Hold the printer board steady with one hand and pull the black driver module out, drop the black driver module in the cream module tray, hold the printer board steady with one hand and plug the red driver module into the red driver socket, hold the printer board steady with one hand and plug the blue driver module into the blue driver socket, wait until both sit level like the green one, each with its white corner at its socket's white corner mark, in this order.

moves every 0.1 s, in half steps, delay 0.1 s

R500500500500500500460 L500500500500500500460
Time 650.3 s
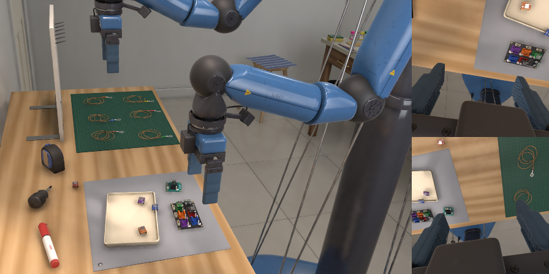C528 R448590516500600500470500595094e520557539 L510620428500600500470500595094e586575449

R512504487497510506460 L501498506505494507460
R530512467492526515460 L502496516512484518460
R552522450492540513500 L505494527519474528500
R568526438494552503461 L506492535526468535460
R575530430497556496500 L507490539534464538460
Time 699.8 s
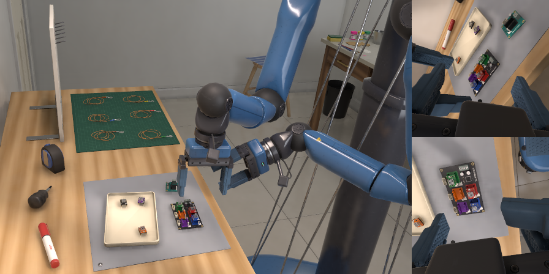C528 R511645459495600493597506525094e555614526 L520644475413544476531585544093e629617434

hold
hold
hold
hold
hold
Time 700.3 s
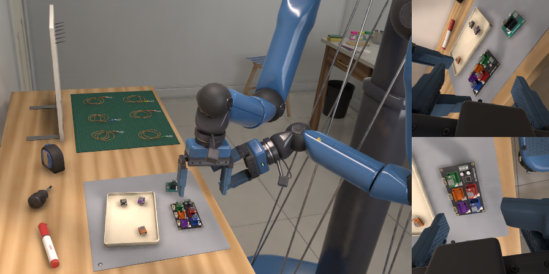C528 R511645459495600493597506525094e555614526 L520644475413544476531585544093e629617434

done
